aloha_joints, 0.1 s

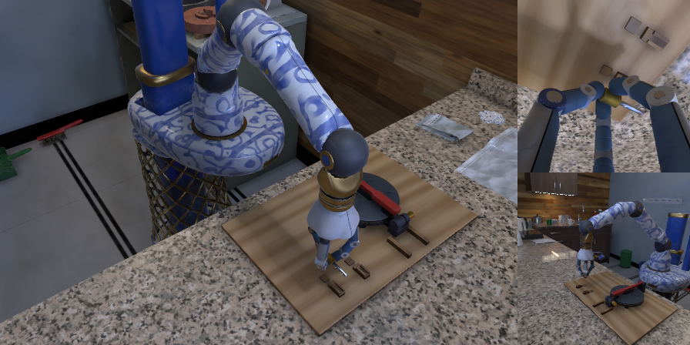R joints 31 43 16 72 -12 66 -2, 585 -204 919, 1 0 -100, 98 -22 1, 9, tips 0 -8 146, 13 7 146, -13 7 146. Torso joints 482. Base. Camera 842 -675 1583, -51 55 -66, 73 68 1
[0.533, 0.742, 0.275, 1.264, -0.202, 1.153, -0.028, 0.07, 0.000, -0.008, 0.146, 0.013, 0.007, 0.146, -0.013, 0.007, 0.146, 0.482, 0.000, 0.000, 0.000]

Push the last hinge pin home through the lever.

[0.500, 0.638, 0.274, 1.331, -0.177, 1.188, 0.181, 0.00, 0.000, -0.005, 0.144, 0.004, 0.004, 0.142, -0.005, 0.004, 0.143, 0.482, 0.000, 0.000, 0.000]
